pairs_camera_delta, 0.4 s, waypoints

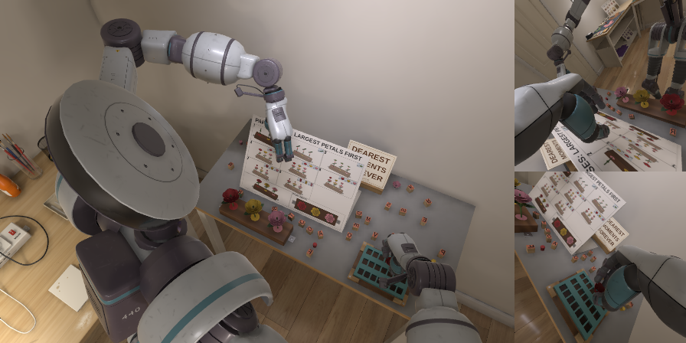R 398 266 1085, 9 53 84, 4 -85 53, 21, tips 22 37 153, 34 80 154, 9 78 155. L 71 -69 1188, 9 59 80, -33 -74 59, 38, tips 21 -28 153, 34 -87 155, 9 -87 155. Base. Camera 1200, -8 -56 -82

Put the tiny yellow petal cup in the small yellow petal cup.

R: position x=-133 y=-44 z=+19 rotation rx=-1.4 ry=-8.4 rz=-11.2 grip=-2 thumb thumb_x=+0 thumb_y=+1 thumb_z=-1 index index_x=+0 index_y=+0 index_z=+0 middle middle_x=+0 middle_y=-1 middle_z=-1 | L: position x=-3 y=-123 z=+23 rotation rx=-1.7 ry=-13.6 rz=-19.4 grip=+1 thumb thumb_x=+0 thumb_y=+1 thumb_z=+0 index index_x=+0 index_y=+0 index_z=+0 | base forward=+0 left=+0 turn_left=+0.0
